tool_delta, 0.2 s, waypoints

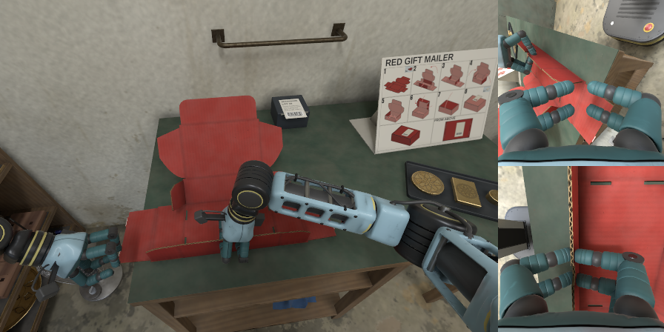R -48 557 253, -26 97 -5, -14 2 99, 0, tips 19 -14 106, 19 -1 102, -19 -1 102, -19 -14 106. L -273 529 199, 73 68 10, -62 71 -35, 14, tips 19 15 108, 19 -16 108, -19 -16 108, -19 15 108. Base. Camera 592, 0 74 67, 100 0 0

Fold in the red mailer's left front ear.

R498501506500500498500t500507496i500495498m500496499r500511493 L516507520497499524498t500500501i500501501m500501501r500500501 B500500500
